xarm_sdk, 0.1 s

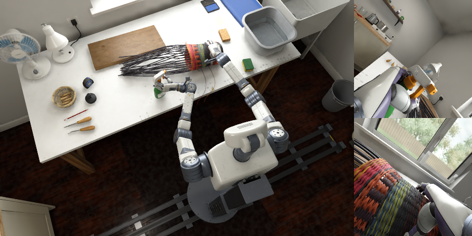R 853 -195 130, 43 5 -90, 90 -7 43, 96, tips 14 -33 110, 21 120 115, 4 120 117, -13 117 115, -29 111 98. L 731 206 197, 91 42 0, 41 -90 -14, 27, tips 14 -25 122, 20 -75 124, 4 -60 124, -12 -66 121, -27 -92 108. Base. Camera -149 372 1580, 38 -12 -92, -32 -95 0
right.set_servo_cartesian([852.9, -194.7, 129.6, 154.6, -4.1, 87.8])
right.set_gripper_position(850)
right.move_thumb(14.4, -32.6, 109.7)
right.move_index(20.9, 119.7, 115.5)
right.move_middle(3.8, 119.6, 117.0)
right.move_ring(-12.6, 117.4, 115.4)
right.move_little(-28.6, 110.7, 97.9)
left.set_servo_cartesian([730.5, 206.2, 197.3, -89.7, -82.1, -65.7])
left.set_gripper_position(240)
left.move_thumb(13.7, -25.3, 122.2)
left.move_index(19.7, -74.7, 124.2)
left.move_middle(3.7, -60.3, 123.6)
left.move_ring(-12.3, -66.3, 120.9)
left.move_little(-27.4, -91.6, 108.4)
base.move(0.0, 0.0, 0.0)

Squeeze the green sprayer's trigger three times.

right.set_servo_cartesian([852.6, -194.6, 124.2, 155.1, -4.2, 87.7])
right.move_thumb(15.1, -30.0, 111.4)
right.move_index(20.9, 115.6, 117.3)
right.move_middle(3.9, 116.3, 118.2)
right.move_ring(-12.6, 114.8, 116.5)
right.move_little(-28.6, 111.4, 97.5)
left.set_servo_cartesian([731.1, 205.9, 197.8, -91.6, -82.0, -63.8])
left.set_gripper_position(403)
left.move_thumb(15.3, -16.6, 124.3)
left.move_index(21.2, -81.5, 125.3)
left.move_middle(4.1, -78.5, 124.5)
left.move_ring(-12.3, -76.2, 121.8)
left.move_little(-27.4, -97.5, 105.9)
base.move(0.0, 0.1, 0.0)
